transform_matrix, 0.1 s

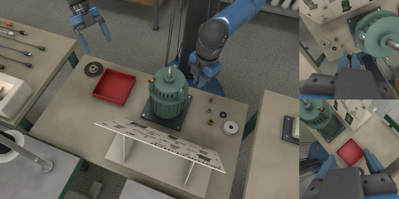R 394 -372 303, 33 37 -87, 75 -67 0, 80. L 467 18 262, 0 0 -100, -65 -76 0, 12. Base. Camera 938 -45 914, -49 -13 -86, -20 98 -3
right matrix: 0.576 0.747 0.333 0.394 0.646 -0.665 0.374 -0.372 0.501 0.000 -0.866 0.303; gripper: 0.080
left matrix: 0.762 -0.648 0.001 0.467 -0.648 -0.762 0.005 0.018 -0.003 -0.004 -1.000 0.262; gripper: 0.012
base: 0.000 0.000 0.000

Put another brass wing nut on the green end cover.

right matrix: 0.576 0.747 0.333 0.394 0.646 -0.665 0.375 -0.373 0.502 -0.001 -0.865 0.303
left matrix: 0.761 -0.648 0.005 0.484 -0.648 -0.761 -0.002 -0.024 0.005 -0.002 -1.000 0.264; gripper: 0.000
